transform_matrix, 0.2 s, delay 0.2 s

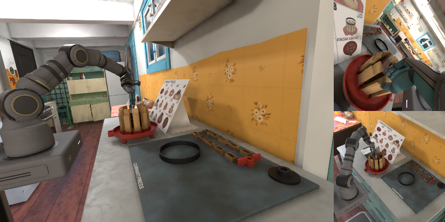R 435 224 152, -5 -12 -99, 4 -99 12, 17, tips 13 25 104, 18 54 105, 4 54 105. Base. Camera 358 -641 282, 29 93 -20, 95 -31 -8
matrix: 0.998 0.037 -0.049 0.435 0.031 -0.992 -0.119 0.224 -0.053 0.117 -0.992 0.152; gripper: 0.017; thumb: 0.013 0.025 0.104; index: 0.018 0.054 0.105; middle: 0.004 0.054 0.105
base: 0.000 0.000 0.000

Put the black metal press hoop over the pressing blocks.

matrix: 0.944 0.329 -0.017 0.457 0.326 -0.939 -0.106 0.183 -0.051 0.094 -0.994 0.197; gripper: 0.018; thumb: 0.012 0.024 0.104; index: 0.018 0.055 0.105
